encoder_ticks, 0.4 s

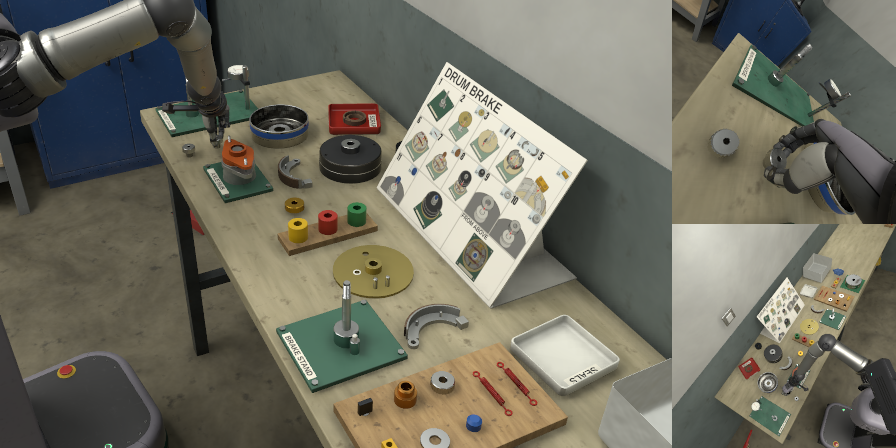R joints 113 17 28 101 15 6 -75, 499 -5 35, 1 0 -100, 64 77 0, 21, tips 13 24 104, 20 57 105, 6 57 105, -8 35 48. Torso joints 835. Base. Camera -152 -1407 898, 47 66 -59, 82 -58 0
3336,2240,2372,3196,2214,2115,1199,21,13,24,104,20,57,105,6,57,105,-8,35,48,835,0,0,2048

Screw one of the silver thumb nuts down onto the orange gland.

3461,2291,2354,3127,2119,1705,1022,6,15,39,99,19,48,103,5,48,102,-8,35,47,835,0,0,2048
